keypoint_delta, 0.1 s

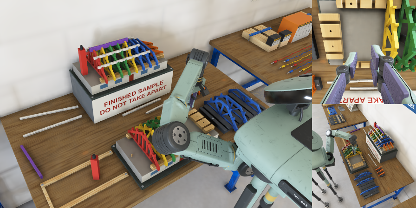R 206 836 903, -1 100 0, -82 -1 -58, 24. Base. Camera 1062, 5 68 73, 100 -7 0

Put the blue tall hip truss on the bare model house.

R540509529501499501501500501 B500500500
